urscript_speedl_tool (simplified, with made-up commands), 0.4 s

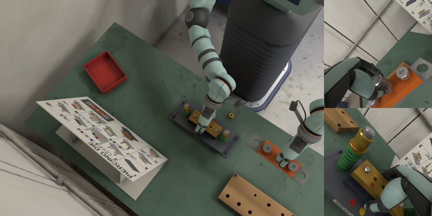R 90 1261 376, 0 100 0, -61 0 -79, 48, tips 13 10 105, 17 70 105, 3 71 105. L 305 1060 212, -5 100 -6, 61 8 79, 16, tips 12 -25 104, 19 -55 105, 3 -51 105. Base. Camera 1303, -6 94 33, 100 6 0

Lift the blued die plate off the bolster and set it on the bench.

right: speedl(in_tool([-0.001, 0.001, -0.013, 0.01, 0.00, 0.00]), a=5)
right: rq_move(152)
right: set_thumb([0.001, 0.003, -0.003])
right: set_index([0.001, -0.005, -0.003])
right: set_middle([0.000, -0.003, -0.002])
left: speedl(in_tool([0.000, -0.001, 0.000, -0.01, 0.00, 0.00]), a=5)
left: rq_move(253)
left: set_thumb([0.000, 0.000, 0.000])
left: set_index([0.000, 0.000, 0.000])
left: set_middle([0.000, 0.000, 0.000])
set_base([0.000, 0.000, 0.000])
